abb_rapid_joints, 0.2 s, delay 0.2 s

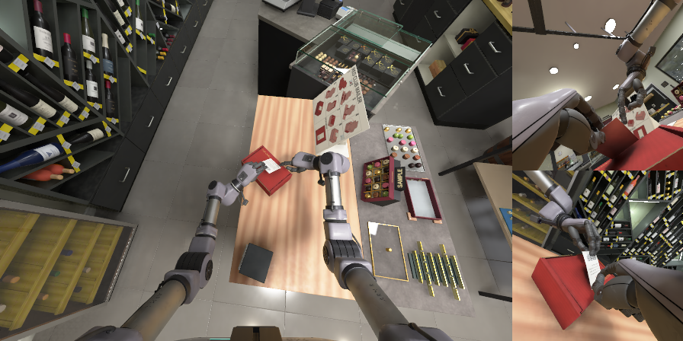R joints 22 6 79 49 -78 -64, 562 -180 989, 9 19 -98, 45 87 21, 0, tips 33 78 95, 26 110 122, 5 40 64, -11 38 59, -27 36 54. L joints 15 -6 60 113 -52 -121, 564 -38 1004, 60 -68 -42, -28 31 -91, 0, tips 15 -41 123, 21 -52 125, 5 -52 125, -12 -43 56, -28 -40 51. Torso joints 658. Base. Head 0 66. Camera 219 0 1747, 41 0 -91, 0 -100 0
T_ROB_R: MoveAbsJ [21.5,5.9,79.1,49.4,-78.0,-64.1], vmax, fine, tool0;
T_ROB_R: g_MoveTo 0.0;
T_ROB_R: Set_thumb [33.0,78.1,94.7];
T_ROB_R: Set_index [26.4,110.1,121.6];
T_ROB_R: Set_middle [5.0,39.7,64.2];
T_ROB_R: Set_ring [-11.3,37.9,58.9];
T_ROB_R: Set_little [-26.8,36.1,54.2];
T_ROB_L: MoveAbsJ [14.7,-6.1,59.7,112.9,-52.3,-120.6], vmax, fine, tool0;
T_ROB_L: g_MoveTo 0.0;
T_ROB_L: Set_thumb [14.9,-41.2,123.2];
T_ROB_L: Set_index [20.9,-52.3,124.5];
T_ROB_L: Set_middle [5.0,-51.9,124.7];
T_ROB_L: Set_ring [-11.8,-43.3,56.1];
T_ROB_L: Set_little [-27.7,-40.2,50.7];
Set_torso [657.6];
Set_base [0.0,0.0,0.0];
Set_head [0.0,66.0];

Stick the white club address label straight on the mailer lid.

T_ROB_R: Set_thumb [32.9,78.2,95.4];
T_ROB_R: Set_middle [5.0,39.7,64.1];
T_ROB_R: Set_ring [-11.0,38.0,58.8];
T_ROB_R: Set_little [-26.8,36.3,53.9];
T_ROB_L: MoveAbsJ [15.8,-4.8,54.4,116.5,-54.6,-124.9], vmax, fine, tool0;
T_ROB_L: Set_thumb [16.9,-51.3,119.3];
T_ROB_L: Set_index [20.1,-46.1,122.1];
T_ROB_L: Set_middle [5.0,-46.6,121.4];
T_ROB_L: Set_ring [-11.7,-43.3,56.1];
T_ROB_L: Set_little [-27.3,-39.4,51.1];
Set_base [0.1,0.2,0.0];
Set_head [0.0,66.1];
